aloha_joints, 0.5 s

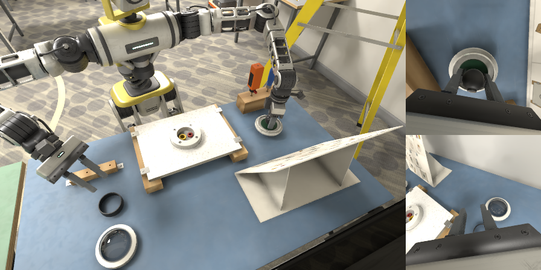R joints 52 91 -53 123 -86 39 -5, 452 -292 201, 62 44 -64, 58 -82 0, 33. L joints 101 64 -119 94 94 -71 -102, 446 373 57, 0 0 -100, 77 -64 0, 48. Torso joints 407. Base. Camera 814 -197 705, -54 34 -77, 53 85 1
[1.764, 1.116, -2.075, 1.635, 1.635, -1.237, -1.783, 0.43, 0.909, 1.584, -0.933, 2.141, -1.507, 0.677, -0.092, 0.30, 0.407, 0.000, 0.000, 0.000]

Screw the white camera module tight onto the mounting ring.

[1.900, 1.072, -2.014, 1.915, 1.663, -1.377, -1.471, 0.34, 0.907, 1.584, -0.936, 2.141, -1.508, 0.672, -0.094, 0.30, 0.409, 0.000, 0.000, 0.000]
